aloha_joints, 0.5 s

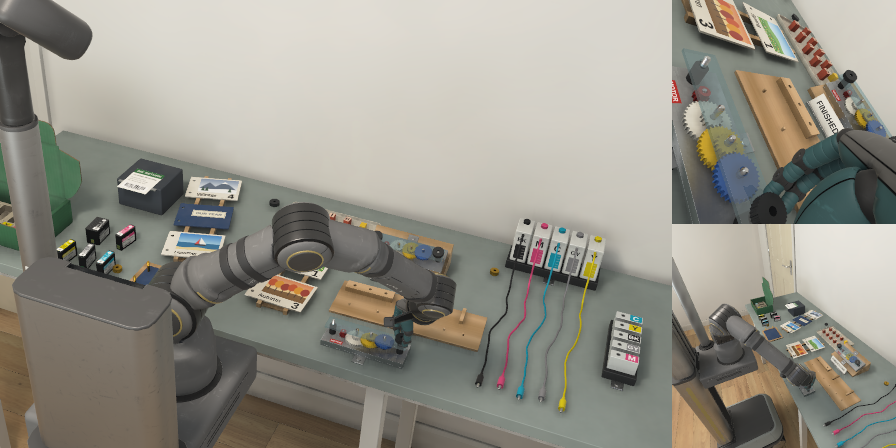R joints 84 45 29 93 22 50 -106, 354 -331 54, -1 0 -100, 88 48 -1, 16, tips 11 23 104, 20 53 105, 5 52 105. Torso joints 534. Base. Camera -894 -551 1166, 79 24 -56, 33 -94 7
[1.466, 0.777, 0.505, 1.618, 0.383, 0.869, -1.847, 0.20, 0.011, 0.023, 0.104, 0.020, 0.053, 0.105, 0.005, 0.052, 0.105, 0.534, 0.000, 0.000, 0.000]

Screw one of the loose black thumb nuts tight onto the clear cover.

[1.421, 0.482, 0.522, 2.117, 0.948, -0.019, -1.317, 0.02, 0.015, 0.042, 0.098, 0.018, 0.044, 0.103, 0.004, 0.045, 0.102, 0.534, 0.000, 0.000, 0.000]
